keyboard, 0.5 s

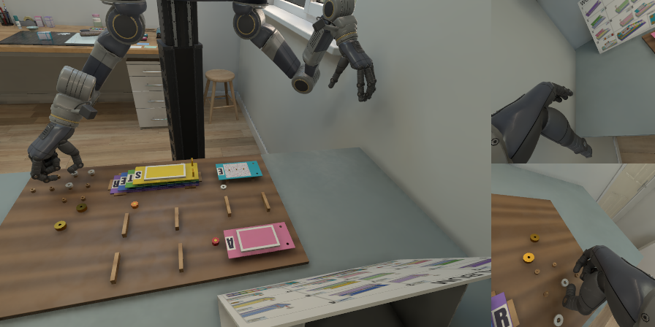R -428 461 484, 11 99 -9, -65 0 -76, 13, tips 17 26 106, 17 65 108, 6 44 73, -10 40 64, -21 39 58. L 331 278 746, 3 100 -3, -56 4 83, 96, tips 15 12 123, 21 -106 124, 4 -106 125, -13 -107 122, -28 -104 102. Base. Camera 1311, 5 62 79, 100 -8 0

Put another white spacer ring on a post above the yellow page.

R> f5 thumb 0 0 1 index 0 1 1 middle 0 0 2 ring 0 0 2
